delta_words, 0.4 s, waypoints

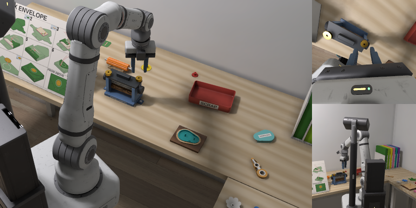R -4 1041 1237, -1 100 0, 99 1 11, 35. Base. Camera 1205, 4 70 71, 100 -6 0

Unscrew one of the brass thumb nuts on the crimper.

R right 1 down 49 away 3 cw 1
